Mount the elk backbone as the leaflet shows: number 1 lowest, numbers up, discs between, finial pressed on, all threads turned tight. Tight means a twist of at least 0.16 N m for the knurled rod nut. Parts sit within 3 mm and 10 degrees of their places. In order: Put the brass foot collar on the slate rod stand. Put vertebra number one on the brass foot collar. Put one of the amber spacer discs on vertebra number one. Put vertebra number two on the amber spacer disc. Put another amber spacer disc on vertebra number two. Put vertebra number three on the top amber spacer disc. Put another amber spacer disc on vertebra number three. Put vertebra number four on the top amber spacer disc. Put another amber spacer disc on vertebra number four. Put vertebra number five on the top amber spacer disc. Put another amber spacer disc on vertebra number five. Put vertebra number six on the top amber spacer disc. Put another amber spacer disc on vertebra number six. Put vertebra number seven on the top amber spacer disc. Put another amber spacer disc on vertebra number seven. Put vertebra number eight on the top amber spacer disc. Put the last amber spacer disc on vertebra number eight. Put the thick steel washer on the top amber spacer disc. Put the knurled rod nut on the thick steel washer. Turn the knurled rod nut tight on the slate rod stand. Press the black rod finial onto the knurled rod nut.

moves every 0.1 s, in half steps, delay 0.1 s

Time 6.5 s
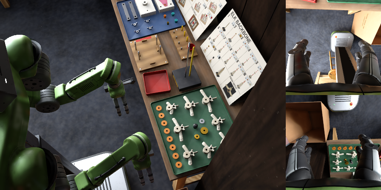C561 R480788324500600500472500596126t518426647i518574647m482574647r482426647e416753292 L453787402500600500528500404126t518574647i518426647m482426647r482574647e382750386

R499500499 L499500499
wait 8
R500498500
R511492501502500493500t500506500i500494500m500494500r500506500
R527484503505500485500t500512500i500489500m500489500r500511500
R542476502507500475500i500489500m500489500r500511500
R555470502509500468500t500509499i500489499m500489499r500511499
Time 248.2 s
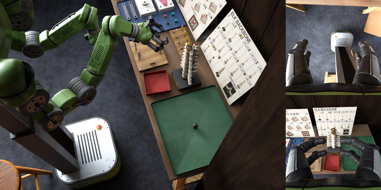C561 R512738449577560522527500404032t518476631i518524631m482525630r482475630e425751393 L431783472501600500528500404126t518574647i518426647m482426647r482574647e362747456

B546487499
B544487500
B538489500
B528492500
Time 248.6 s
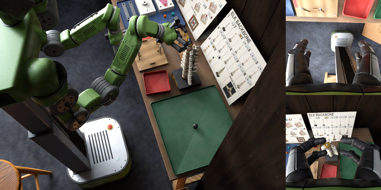C561 R536740449576561522527500404032t518476631i518524631m482525630r482475630e445751393 L454784472499600500528500404126t518574647i518426647m482426647r482574647e382747455

B516495500
hold
hold
hold
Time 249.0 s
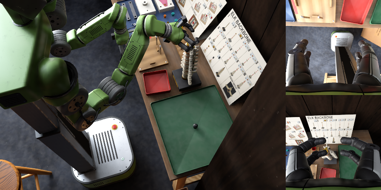C561 R538739449577560522527500404032t518476631i518524631m482525630r482475630e449751392 L457784472500600500528500404126t518574647i518426647m482426647r482574647e385747455

hold
hold
hold
hold
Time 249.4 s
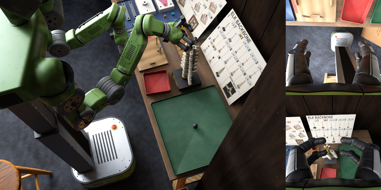C561 R539739449577560522527500404032t518476631i518524631m482525630r482475630e449751393 L457784472500600500528500404126t518574647i518426647m482426647r482574647e386747455

hold
hold
hold
R497500500483486499500t500505500i500495500m500495500r500505500 L512504492502500493500t500495500i500505500m500505500r500495500
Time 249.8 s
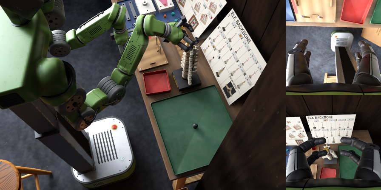C561 R538739449577560522527500404032t518476631i518524631m482525630r482475630e449751393 L457784472500600500528500404126t518574647i518426647m482426647r482574647e386747455

R501502501463470498500 L531512486505500485500t500489500i500511500m500511500r500489500
R503504503444456497500t500505500i500495500r500505500 L544520480507500478500t500488500i500512500m500512500r500488500
R500504503431442495500i500497500m500496500r500504500 L554524473509500471500t500490500i500511500m500511500r500489500
R498504504427434496500t500499499i500497499m500498499r500503499 L560526471510500467500t500493500i500511500m500511500r500489500
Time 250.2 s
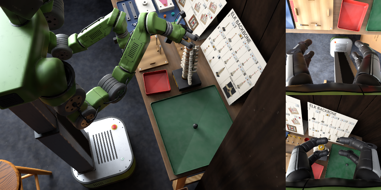C561 R538740450573566520550469419023t518481631i518520630m482520630r482480630e451748394 L465787469513599504528500404110t518563647i518437647m482437647r482563647e387755456

R497502503427430496500t500499500i500499500m500499500r500502500 L560526468509500465500t500495500i500511500m500511500r500489500
R497502503427426496500t500499500i500498500m500499500 L560526468509500465500t500495500i500511500m500511500r500489500
R498504504428424497500t500502499i500496498m500496499r500504498 L560526468511500464500t500494500i500511500m500511500r500489500
R498504504432422499500t500501500i500499500m500499500r500501500 L563528468509502462500t500493500i500511500m500511500r500489500
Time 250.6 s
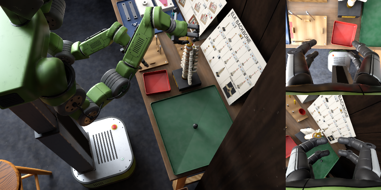C561 R538742451563576518578437493020t518480630i518517630m482518630r482483630e456742398 L481794462540591513528501404087t518555647i518451647m482451647r482549647e386770457

R498504504435420499500t500501501i500501501m500500501r500499501 L563530468509502462500t500492500i500511500m500511500r500489500
R498502504438416499500t500501501 L561530469509500462500t500491500i500505500m500505500r500495500
R498502504439414501500e526482517 L560530468511500464500t500491500i500504500m500504500r500496500e488512505
R498504504442414501500i500501500 L558532472509502465500t500491500
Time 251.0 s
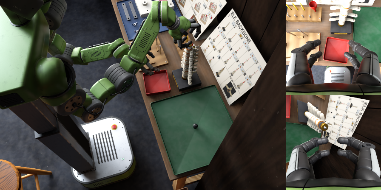C561 R538743452554583516562449559020t518482631i518518631m482518631r482482631e459738400 L494800456560578518528501404070t518546647i518460647m482460647r482540647e385774458

R498504504445412501500 L558536478509502465500t500499500i500508499m500508499r500492499
R498504504449410503500 L563544484507502472500t500490498i500521496m500521496r500479496
R498502504452410503500 L568550492504502480500t500498500i500502500m500502500r500498500
R498504504453408504500 L571558504503500489500t500498500i500494501m500494501r500506501
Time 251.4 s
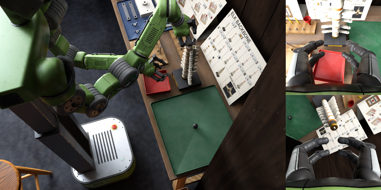C561 R538744454541590512498488599020t518482631i518518631m482518631r482482631e466733404 L511809452576562522527500404046t518536646i518474645m482474645r482526645e389777458

R498502504456406505500 L571564514502500496500
R498504504460404506500 L567560518
R498504504463404506500 L556552517i500498500m500498500r500502500
R498502504466402507500e521470511 L535542512
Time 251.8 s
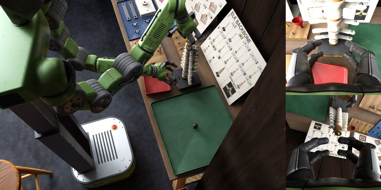C561 R538746455531595509439513578020t518482631i518518631m482518631r482482631e469729406 L525821454577560522528500404060t518538647i518462647m482462647r482538647e399779456

R496502504470402508500e517458507 L518532508e514500501
R496504504473400508500e514454504 L505526503e513504499
R496504504475400509500 L500524500
R497504503478398512500e519458507 L497524500e507502499
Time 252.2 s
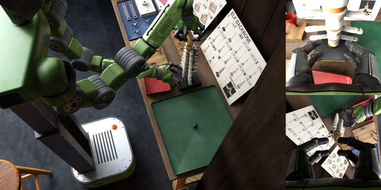C561 R537747456519598505402518511020t518482631i518518631m482518631r482482631e472721407 L529828456577560522527500404060t518538647i518462647m482462647r482538647e405779455

R499504501481398512500e518454505 L496526501e506502500
R501506501485398513500e521460508 L497528503r500501500
R504510504488398513500
R505518506494402511500 Lr500502501
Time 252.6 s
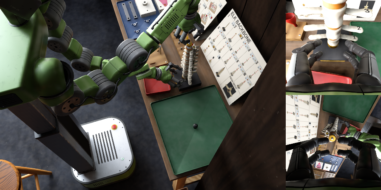C561 R536748457506600501422505437020t518482631i518518631m482518631r482482631e476712409 L529828455578559522527500404060t518538647i518462647m482461646r482537646e406779455

R504528507497410508500
R503534506498430504500 Lm500502501
R503532503499454501500
R501520501500476500500 Lr500503502
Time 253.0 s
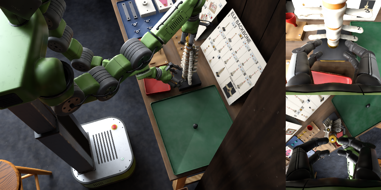C561 R536754458500600500471500404020t518482631i518518631m482518631r482482631e480714411 L529828455578559522527500404060t518538647i518462647m482461646r482537646e406779455

hold
Lm500503502
hold
Lr500504502
Lr500504501
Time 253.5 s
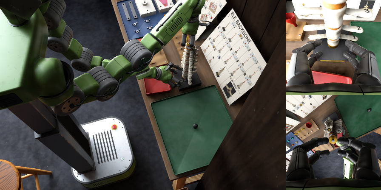C561 R536756458500600500478500402020t518482631i518518631m482518631r482482631e480716411 L529828455578559522527500404060t518538647i518462647m482461646r482537646e406779455

R506502500 L497528503m500503501
R508504500
Lr500505501
hold
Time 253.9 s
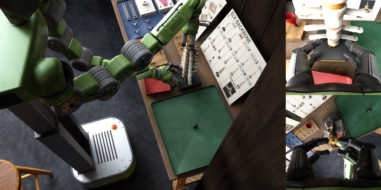C561 R537756458500600500478500403020t518482631i518518631m482518631r482482631e480716411 L529828455578559522527500404060t518538647i518462647m482461647r482537646e406779455

R503500500 Lm500503501
hold
R503502500
R504516499 Lm500504501r500505501
R504532499 Lr500506501
R504538499
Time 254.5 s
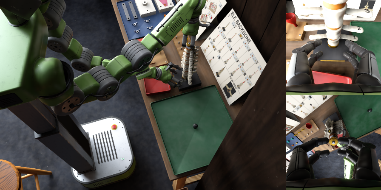C561 R537759458500600500478500403020t518482631i518518631m482518631r482482631e480718411 L529828456578559522527500404060t518538647i518462647m482462647r482537646e406779455

R504534499t500502500i500498500m500498500r500502500
R503524497t500505500i500495500m500495500r500505500
R503512500
R503504500t500504500i500495500m500495500r500505500
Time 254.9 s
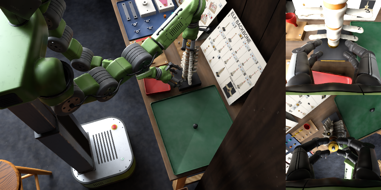C561 R537764458500600500478500403014t518485631i518516631m482515631r482484631e480721411 L529828456578559522527500404060t518538647i518462647m482462647r482538646e406779455

Rt500503500i500495500m500495500r500506500 Lr500506501
Rt500503500i500495500m500495500
R503502497500502500500t500503500i500495500m500495500r500506500
R504502499500536500500t500504500i500495500m500495500r500506500
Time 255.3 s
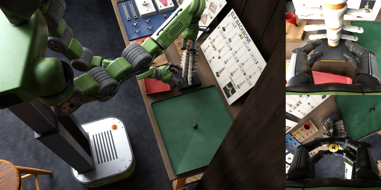C561 R537764458500600500477500403005t518489631i518511631m482510631r482490631e480721411 L529828456578559522527500404060t518538647i518462647m482462647r482538646e406779455

R503502500500580500500t500504500i500494500m500495500
R503500500500604500500t500501499i500498499m500498499r500502499
R501500499501608501500t500504497i500493496m500492495r500508495 Lr500507502
R501502499500608500500t500507495i500489493m500487492r500513492
